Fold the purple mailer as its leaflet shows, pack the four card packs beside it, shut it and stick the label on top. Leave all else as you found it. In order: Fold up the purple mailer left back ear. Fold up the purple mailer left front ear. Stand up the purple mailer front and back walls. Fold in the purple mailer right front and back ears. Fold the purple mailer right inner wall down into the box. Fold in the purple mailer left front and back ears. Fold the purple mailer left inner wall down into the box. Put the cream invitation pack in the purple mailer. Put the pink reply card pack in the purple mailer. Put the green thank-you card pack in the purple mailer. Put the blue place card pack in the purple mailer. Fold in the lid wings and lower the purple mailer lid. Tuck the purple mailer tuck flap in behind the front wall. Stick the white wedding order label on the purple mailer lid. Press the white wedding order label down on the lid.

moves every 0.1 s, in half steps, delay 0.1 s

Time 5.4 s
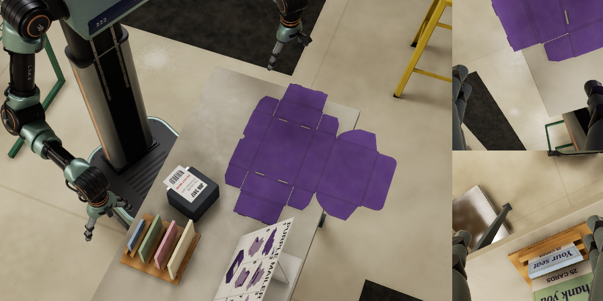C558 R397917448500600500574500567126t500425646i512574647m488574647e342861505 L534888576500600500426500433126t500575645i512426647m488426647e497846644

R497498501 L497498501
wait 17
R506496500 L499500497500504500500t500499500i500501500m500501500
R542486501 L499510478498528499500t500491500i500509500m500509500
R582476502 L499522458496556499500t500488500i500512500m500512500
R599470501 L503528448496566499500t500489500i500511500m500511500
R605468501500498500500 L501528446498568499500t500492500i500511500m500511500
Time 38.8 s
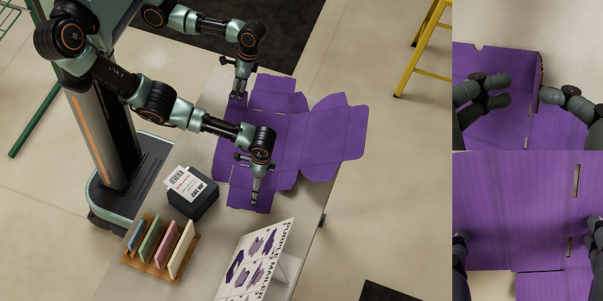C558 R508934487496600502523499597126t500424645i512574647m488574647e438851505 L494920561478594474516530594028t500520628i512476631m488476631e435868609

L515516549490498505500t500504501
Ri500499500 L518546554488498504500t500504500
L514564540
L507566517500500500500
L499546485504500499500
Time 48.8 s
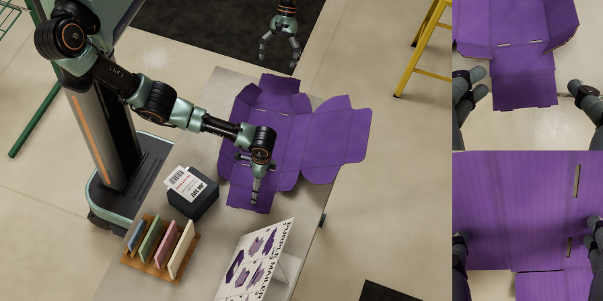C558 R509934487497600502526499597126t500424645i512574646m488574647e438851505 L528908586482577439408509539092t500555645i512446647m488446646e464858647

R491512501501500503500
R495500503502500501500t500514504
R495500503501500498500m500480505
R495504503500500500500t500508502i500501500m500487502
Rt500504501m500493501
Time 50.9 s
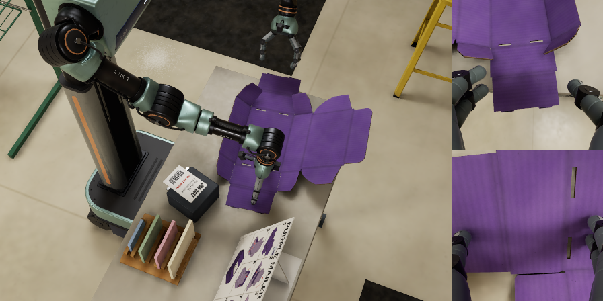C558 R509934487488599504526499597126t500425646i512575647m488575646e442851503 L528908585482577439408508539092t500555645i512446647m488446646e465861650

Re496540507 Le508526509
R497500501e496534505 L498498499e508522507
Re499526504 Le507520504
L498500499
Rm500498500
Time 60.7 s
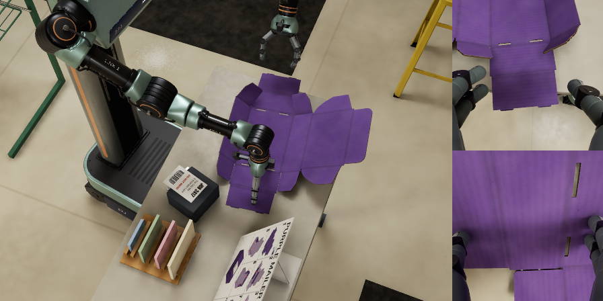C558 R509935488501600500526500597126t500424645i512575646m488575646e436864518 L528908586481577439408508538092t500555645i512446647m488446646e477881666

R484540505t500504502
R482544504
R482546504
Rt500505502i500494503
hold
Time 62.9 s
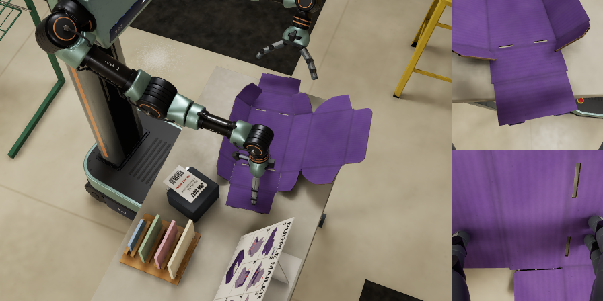C558 R509935488502600500526500597126t500424645i512575646m488574646e436864518 L536920580464567435413501550126t500602626i512398629m488399629e486880646

Ri500489504 L520548458495508509500
Rm500495503 L515546450497506508500
Rt500509503 L507542441499504504500
Rm500494503 L499536432
Ri500488504 L492524434
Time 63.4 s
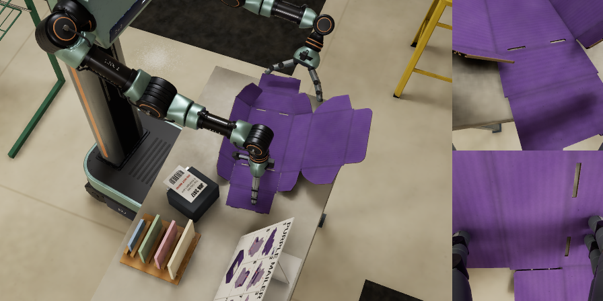C558 R509935488502600500526500597126t500424646i512575646m488575647e436864518 L540932567454560435417497556126t500602626i512398629m488399629e496871627

Rm500494502 L490510442
L482502458501498498500
Ri500487505m500494502 L473496472497500495500
Rt500510503m500494502 L466496489496502492500
L462496494496500492500i500498499
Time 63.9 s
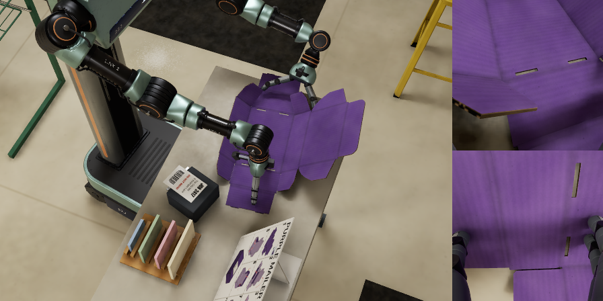C558 R509935488502600500526499597126t500424645i512575646m488574647e436864518 L534933557456561434417499555126t500602626i512399629m488399629e489877625

L461498497496500492500
Rt500511504 L460500499496500492500
L458502501496500494500i500504503
Ri500486504 L458506501496500494500i500506505
L467508491496492499500
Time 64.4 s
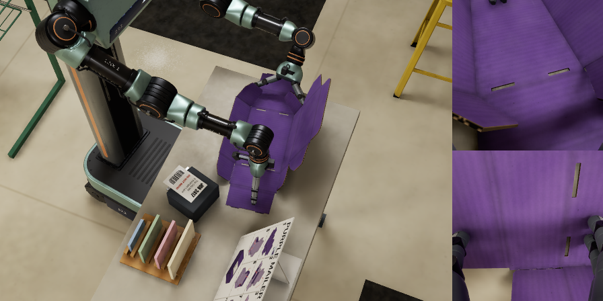C558 R509935488502600500526499597126t500424645i512575646m488574646e436864518 L524932558462561431416508553126t500602626i512395626m488399629e476887634

Rt500512504 L478506478497482503500i500504503
Rt500513505i500486505m500494502 L484506472497478503500
L485506470497476503500
L488506466496476505500
L489506465496476505500
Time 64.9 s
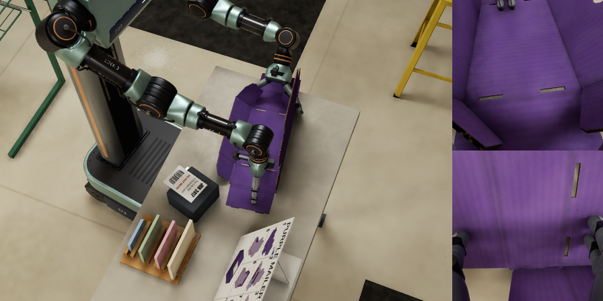C558 R509935488502600500526499597126t500423645i512575646m488574646e436864518 L521933554475558422408510537126t500602626i512398629m488399629e467891637

Rt500514505 L491506472497486501500
Ri500485505
L496504486501502503500
hold
Rt500515506m500494503
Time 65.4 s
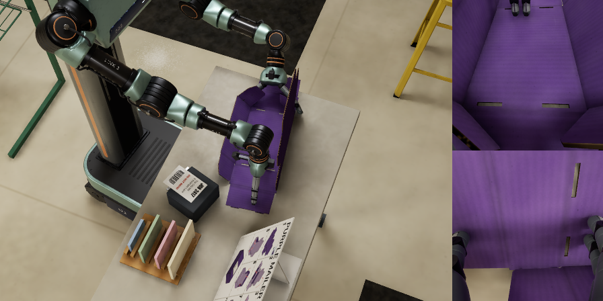C558 R509935488502600500525499597126t500424645i512575646m488574646e436864518 L520933551485555418403510524126t500602625i512398629m488399629e461893638

Li500501501m500506504
L498502487503502503500
Rt500515505i500484505 L500500487503502505500i500501500m500506503
L502500488501502504500i500501501m500505503
Rm500493502 L503498491500502506500m500505503
L503498491m500505504
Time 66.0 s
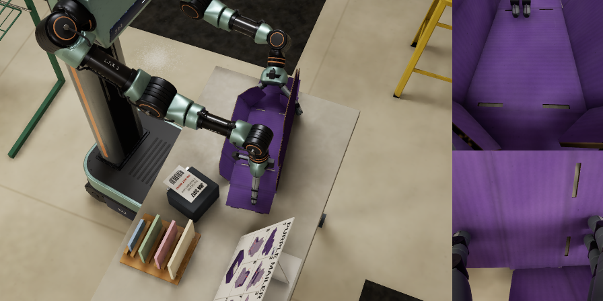C558 R509935488502600500526500597126t500425646i512575646m488574647e436864518 L520932551484554417403508524126t500602625i512397628m488406634e462892638

Rt500515504 L504498493501502504500m500504503
Ri500483505 L504498495501502504500m500502501
L506498496500502506500t500496504i500505504m500505503
L506496496m500504502
Ri500482506 L506496496501500504500
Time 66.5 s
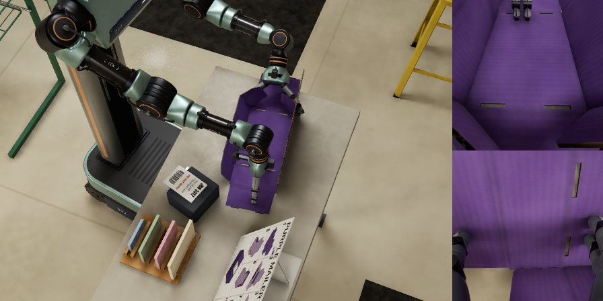C558 R509935488502600500526500597126t500424645i512575646m488575646e436864518 L521932551481552417403505525126t500602626i512397628m488410636e464892638

L506496496501500504500t500496503i500504503m500503502
Rm500492503 L507496498499500504500
Rt500516505i500481506 L507496498499500504500t500496503i500504503m500504503
L505498497501500504500
L503498497
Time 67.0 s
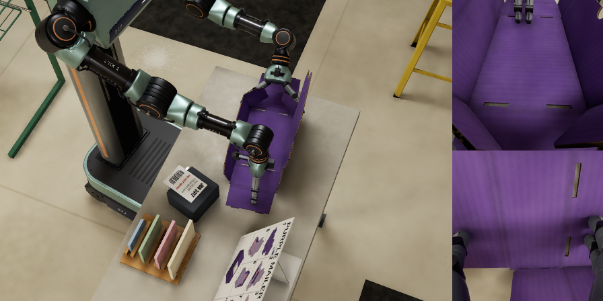C558 R509935488502600500526500597126t500424645i512575646m488575646e436864518 L522930551479550416403503525126t500599629i512401631m488412638e466891638

hold
Ri500480506 Lt500496503i500504503m500505503
hold
Rt500516506 Lt500495504i500505503m500506503
Rm500491503 Lt500494504i500505503m500507503
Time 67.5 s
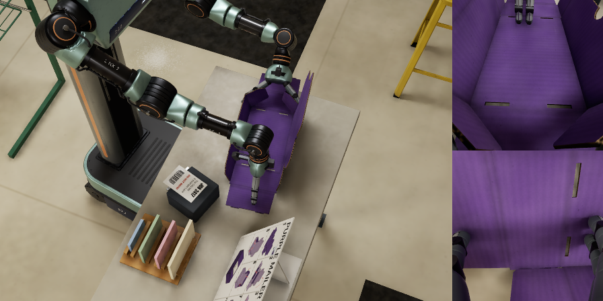C558 R509935488502600500526500597126t500424645i512575646m488574646e436864518 L523930551479550416403502525126t500597630i512403632m488414640e466891638

Ri500479506 Lt500495505i500504504m500505504
Rt500517505 Lt500491508
Li500503503
Li500505503
Rm500492503 Li500505503m500506503
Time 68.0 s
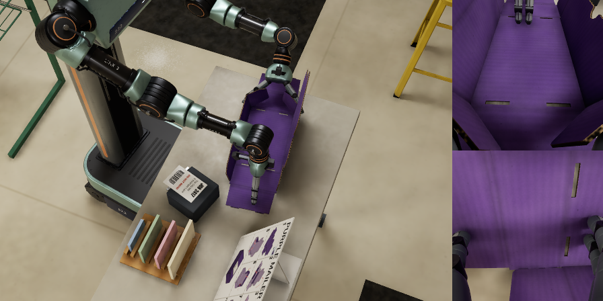C558 R509935488502600500526499597126t500424645i512575646m488574647e436864518 L523930552478550416403501526126t500594634i512405634m488414641e467891638

Li501503502
Ri500479506 Lt500495503m500506503
Li501501501
hold
Rt500518505
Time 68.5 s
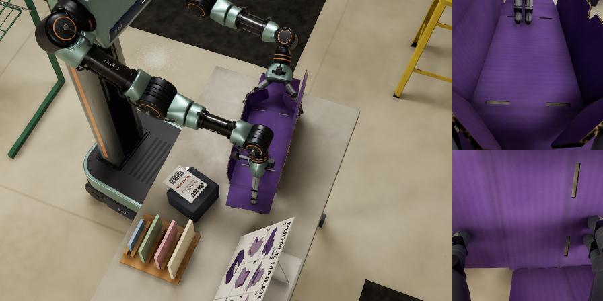C558 R509935488502600500526499597126t500424645i512575646m488574647e436864518 L523930552478550416403501526126t500593635i512406635m488415641e467891638

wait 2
Rt500518506 L501502492t500494504i500496497m500509504
Ri500478506 L500502494t500488507i500501500m500514506
L501502496t500481509i500506503m500519507
L501500496t500480510i500508505m500520508
L499502496m500519507
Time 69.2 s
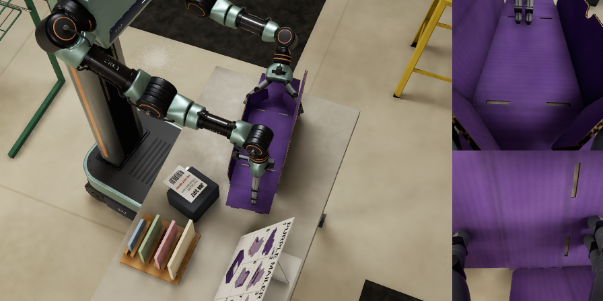C558 R509935488502600500525499597126t500424645i512575646m488574647e436864518 L523930552478550416403501526126t500586638i512408636m488419643e467891638

Lt500486507i500506503m500520507
Lt500486506i500506502m500520507
Rt500519506 Lt500486506i500505502m500521507
Lt500485507i500503502m500522508
L500504494
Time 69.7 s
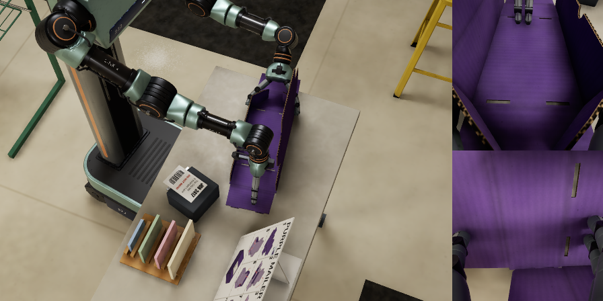C558 R509935488502600500525499597126t500424645i512575646m488574647e436864518 L523929552478550416404501526126t500583640i512417641m488421644e467891639

Ri500477507 L502504494t500485507i500503501m500523508
L501504496
hold
hold
R484538505t500518506
R486530504499500502500i500476506m500493503 Lt500487505i500498499m500520506
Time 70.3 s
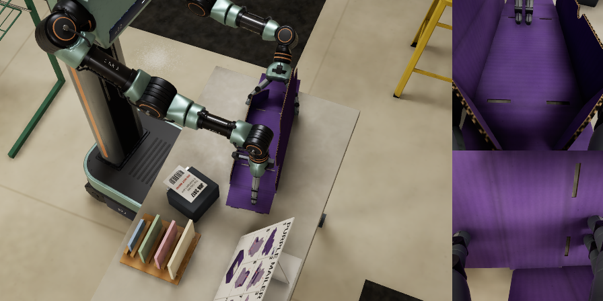C558 R509934488502600500526499597126t500425646i512574647m488574647e436864518 L523929553478550416404501526126t500583640i512420642m488422645e467891639

R489522503m500493503 L499504496t500488505m500519506
R491514501 Li500497499
R494508500t500515504i500479505 Lt500489506i500497499m500517506
R496498499500502500500t500512503i500482504m500497501 Lt500489505
R494480494504512499500t500507502i500487503m500499500 Lm500516505
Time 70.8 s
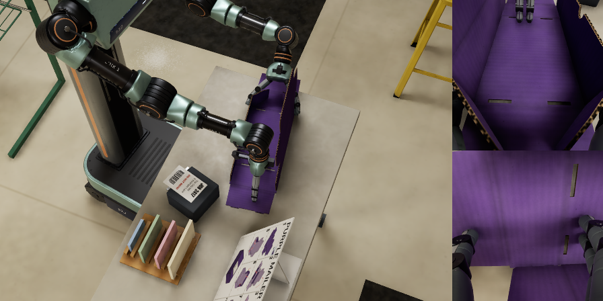C558 R509933488502600500526500597114t500435649i512564650m488568649e435865519 L523929552478550416403501526126t500585639i512417640m488424645e467891639

R492462487508526503500t500501500i500495501m500505498 Li500499499
R490460480511544504500t500491497i500513497m500506497
R487474477513556504500t500487496i500518496 Lt500490505
R484484472515562505500t500489496i500516495m500503499
R486484472517564506500t500493498
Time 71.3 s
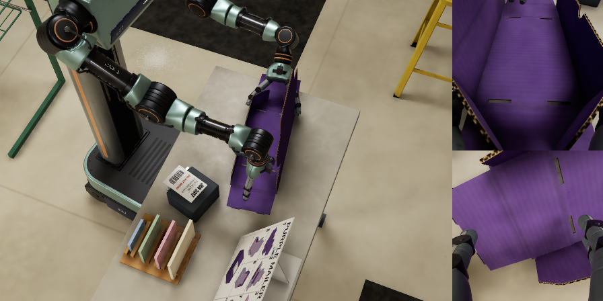C558 R506926482501599511565491576126t500428647i512570648m488573647e435863512 L523929552478550416403501526126t500585640i512416639m488423645e467891639

R486486472518562504500t500497499i500504498
R484486472516562503500
R484486472515562505500
R486486472517564506500
R485486474517564506500
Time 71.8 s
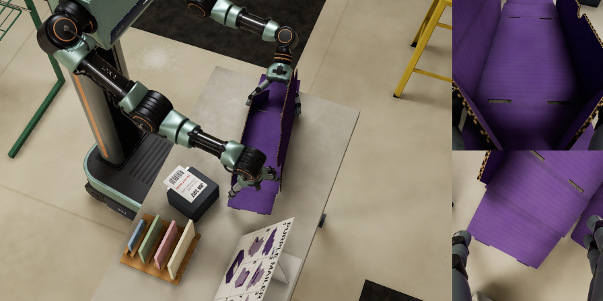C558 R503922475507597524596487525126t500425646i512574647m488574647e432861503 L523929552479550416403501525126t500584640i512416639m488423645e466891639

R485490476517564506500
R488498485516560503500
R491504495514552503500
R494506500509532503500
Lt500491504i500499500m500517506
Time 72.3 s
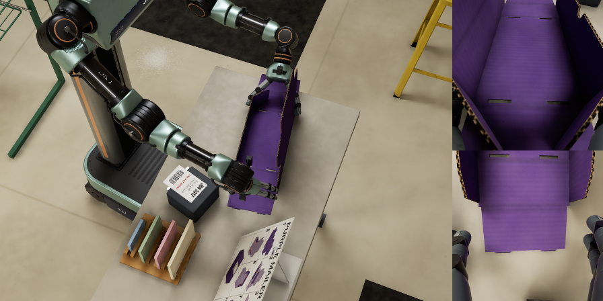C558 R501922471516594531597491476126t500425646i512574647m488574647e427864499 L523929552479550416403501525126t500584640i512416639m488423645e466891639

hold
R497498501
Rt500492496i500506498m500507497
Rt500489494i500509496m500509496
Rt500489494i500509496m500509496
Rt500490493i500509495m500509495
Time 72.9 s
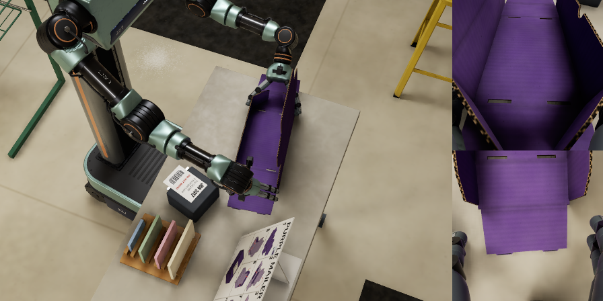C558 R501922471517594531596491475126t500419643i512578645m488579645e426864499 L523929552479550416403501525126t500584640i512415639m488423645e466891639

Rt500492495i500509495m500509495
Rt500494496i500509495m500508495
Rt500493495i500508495m500507495
Rt500492494i500507495m500506496
Rm500505496
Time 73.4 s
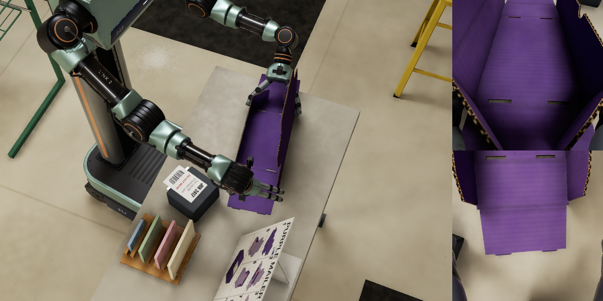C558 R502922471517593531596491475126t500411638i512593637m488592637e426864499 L523929552479550416403501525126t500585639i512415639m488423645e466891639

Rt500493494
Rt500493494 Lm500518506
Rt500492494
Rt500491494
R494498506
R498502525
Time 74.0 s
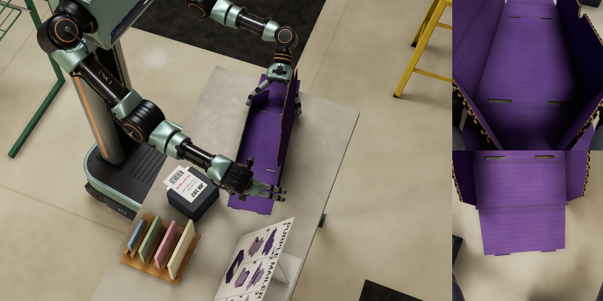C558 R502922471518593531596490475126t500410636i512596634m488596634e426864500 L523929552479550416403501525126t500585639i512415639m488424645e466891640

R504506546
R511508556t500498498
R515508556499500502500t500503503
R516510554t500504503
R514508547501500503500t500504503
